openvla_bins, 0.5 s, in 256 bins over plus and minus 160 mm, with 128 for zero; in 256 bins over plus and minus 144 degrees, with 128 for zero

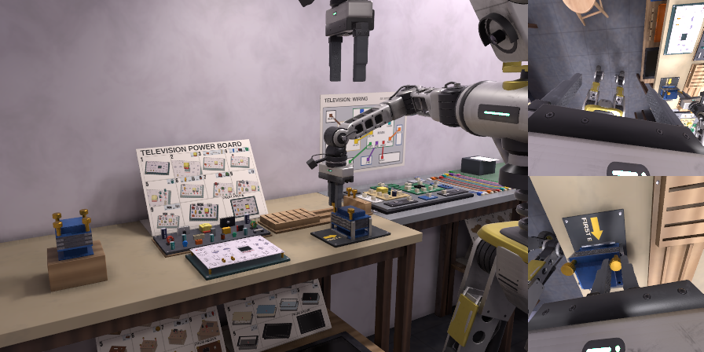R 225 84 1394, 2 98 22, -55 -17 82, 18. L 152 -186 813, 2 98 22, -19 -21 96, 110. Base. Camera 489, -2 -98 -22

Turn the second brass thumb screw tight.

128 127 128 128 128 128 76 128 128 128 128 128 128 255 128 128 128
